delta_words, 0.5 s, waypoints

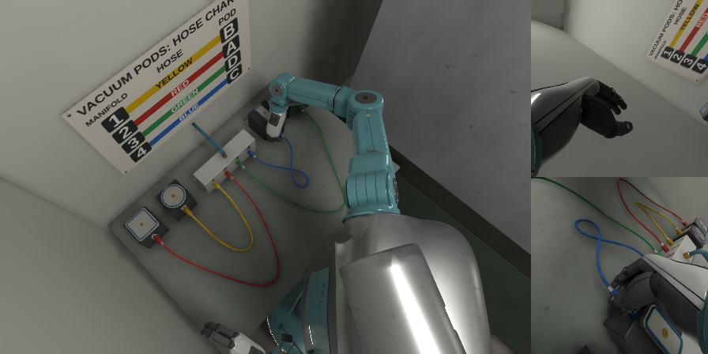R 59 1132 595, 20 96 21, -49 28 -83, 10, tips 16 35 125, 25 60 126, 6 59 127. L -124 911 -56, -87 39 28, 29 90 -34, 25, tips 15 -26 124, 24 -67 126, 6 -67 125. Base. Camera 1181, 0 94 35, 100 -1 0

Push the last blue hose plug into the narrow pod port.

R right 6 up 1 near 5 tipaway 1 tipleft 1 close 10t499513496i498490496m499490496 L left 1 away 1 tipaway 0t500500500i500500500m500499500 B500500500
